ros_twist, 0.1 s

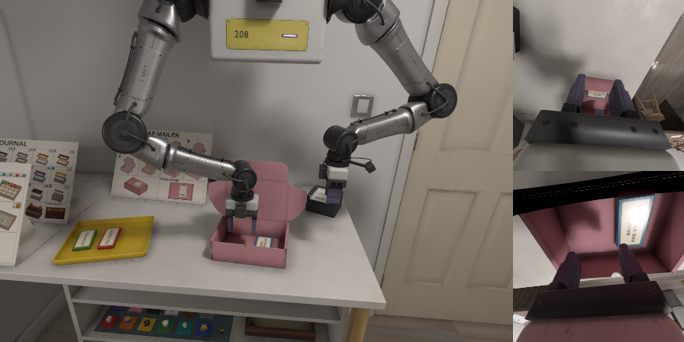R 124 -59 891, 0 0 -100, 11 99 0, 62. L 125 212 1001, 0 0 -100, 98 -18 0, 40. Base. Camera 911 -59 1401, -92 5 -38, 4 100 3

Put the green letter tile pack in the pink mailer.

right_twist: {linear: {x: 0.016, y: -0.291, z: 0.047}, angular: {x: 0.01, y: -0.01, z: 0.19}}
right_gripper: {position: 0.062}
left_twist: {linear: {x: 0.000, y: 0.000, z: 0.000}, angular: {x: 0.00, y: 0.00, z: 0.00}}
left_gripper: {position: 0.040}
cmd_vel: {linear: {x: 0.000, y: 0.000}, angular: {z: 0.00}}
